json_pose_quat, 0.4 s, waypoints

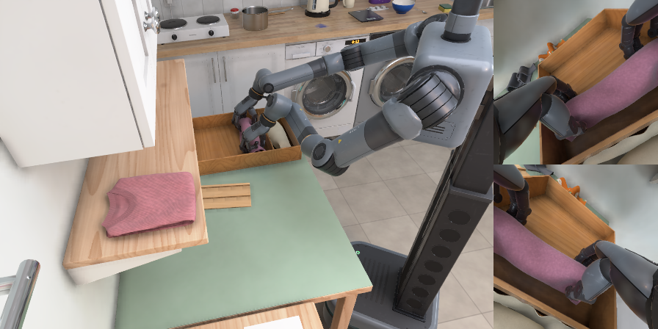R 720 -106 860, -7 -2 -100, 80 59 -7, 38, tips 17 20 124, 26 74 125, 6 74 124, -13 40 67. L 620 26 859, -4 -8 -100, -80 -60 7, 38, tips 17 -19 123, 26 -74 125, 6 -74 124, -13 -40 66. Base. Camera 128 1015 1699, 36 -68 -64, -90 -44 -5
{"right": {"position": [0.720, -0.106, 0.860], "rotation": [0.030, -0.451, -0.892, 0.025], "gripper": 0.038, "thumb": [0.017, 0.020, 0.124], "index": [0.026, 0.074, 0.125], "middle": [0.006, 0.074, 0.124], "ring": [-0.013, 0.040, 0.067]}, "left": {"position": [0.620, 0.026, 0.859], "rotation": [0.042, 0.894, -0.445, 0.001], "gripper": 0.038, "thumb": [0.017, -0.019, 0.123], "index": [0.026, -0.074, 0.125], "middle": [0.006, -0.074, 0.124], "ring": [-0.013, -0.040, 0.066]}, "base": [0.000, 0.000, 0.000]}

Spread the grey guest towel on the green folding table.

{"right": {"position": [0.726, -0.102, 0.861], "rotation": [0.022, -0.451, -0.892, 0.008], "gripper": 0.049, "thumb": [0.016, 0.014, 0.124], "index": [0.027, 0.080, 0.125], "middle": [0.006, 0.080, 0.124]}, "left": {"position": [0.626, 0.030, 0.860], "rotation": [0.028, 0.895, -0.446, 0.009], "gripper": 0.049, "thumb": [0.017, -0.014, 0.123], "index": [0.027, -0.080, 0.125], "middle": [0.006, -0.080, 0.124]}}
